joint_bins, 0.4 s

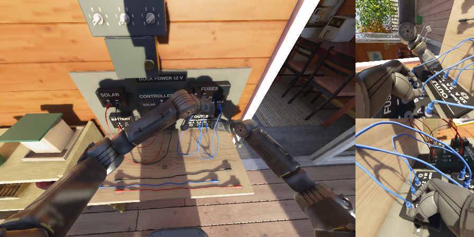R joints 23 42 -29 95 57 -43 -70, 594 -242 103, 65 -18 -74, 26 97 -1, 13, tips 11 21 105, 13 56 106, 5 37 56, -8 36 48, -18 34 44. L joints 58 5 -60 92 37 -62 -38, 559 -146 257, 70 -5 -72, 8 100 0, 11, tips 12 -24 104, 13 -56 105, 6 -38 54, -9 -36 49, -19 -35 44. Torso joints 687. Base. Camera 135 -7 654, 70 -4 -72, -6 -100 0

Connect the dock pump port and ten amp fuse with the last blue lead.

90 141 156 162 89 125 179 40 128 129 128 128 127 128 128 128 131 128 127 132 128 127 131 104 181 123 193 124 129 144 39 128 128 128 128 128 128 127 128 131 128 130 130 129 129 131 129 128 128 128
